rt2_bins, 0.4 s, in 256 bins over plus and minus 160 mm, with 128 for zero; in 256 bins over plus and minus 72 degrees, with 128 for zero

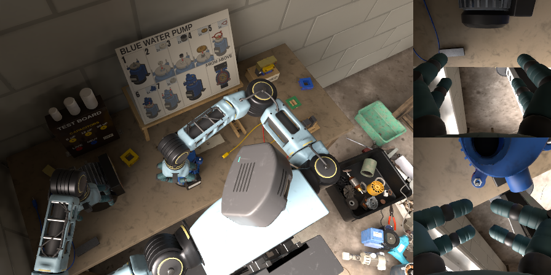R 309 97 1002, 0 0 -100, -49 -87 0, 18, tips 19 -17 109, 19 17 109, -19 16 109, -19 -16 109. L 342 369 1023, 0 0 -100, -1 -100 0, 86, tips 19 51 131, 19 -51 131, -19 -51 131, -19 51 132. Base. Camera -33 219 2009, 38 -25 -89, -48 -87 4

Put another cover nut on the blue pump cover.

0 155 97 163 128 128 83 202 128 129 128 128 127 128 128 127 128 128 128 128 128 128 128 128 128 128 57 128 128 128 128 128 128 128 128 128 128 128 128 128 128 128
